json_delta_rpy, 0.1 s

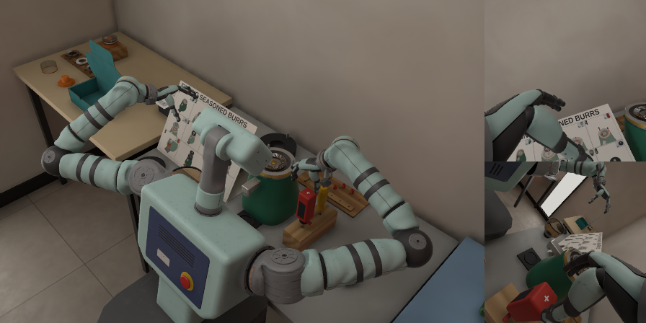R 423 -32 259, 6 3 -100, -9 100 3, 67, tips 13 -1 105, 17 79 106, 3 79 105. L 331 401 358, 42 -46 -78, -91 -20 -37, 81, tips 13 10 103, 18 -89 104, 3 -89 105. Base. Camera -394 -603 1193, 53 54 -66, 72 -69 1

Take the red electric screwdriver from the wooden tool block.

{"right": {"position": {"x": -1.0, "y": -2.0, "z": -2.6}, "rotation": {"roll": -0.4, "pitch": 0.8, "yaw": -0.5}}}
